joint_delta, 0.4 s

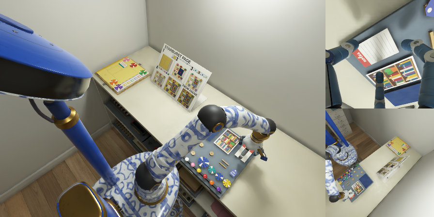R joints 13 42 -16 84 13 56 -152, 551 -211 69, 0 0 -100, -50 87 0, 84, tips 0 -50 147, 43 25 147, -43 25 146. Torso joints 487. Base. Camera -61 -208 983, 42 45 -79, 73 -69 0

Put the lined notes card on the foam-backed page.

R503518505500502486500501t500500500i500500500m500500500 B500500500
